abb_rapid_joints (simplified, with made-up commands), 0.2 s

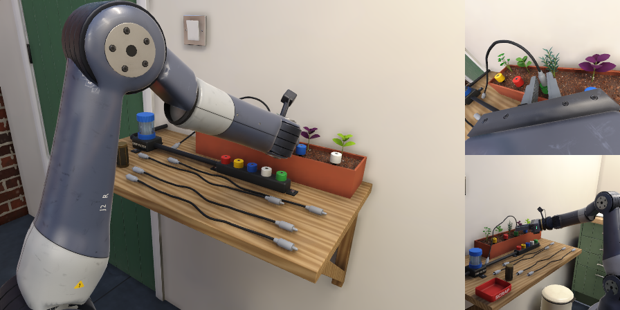R joints 17 25 89 92 46 -109, 648 -11 961, 83 50 -26, 52 -86 0, 20. Torso joints 284. Base. Camera -72 -377 1210, 77 52 -37, 57 -82 4
MoveAbsJ [16.9,24.9,88.9,92.1,46.0,-108.8], v10, fine, tool0;
g_MoveTo 19.5;
Set_torso [284.4];
Set_base [0.0,0.0,0.0];

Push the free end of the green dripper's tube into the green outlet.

MoveAbsJ [17.2,24.8,89.3,92.3,46.3,-109.2], v20, fine, tool0;
g_MoveTo 26.5;
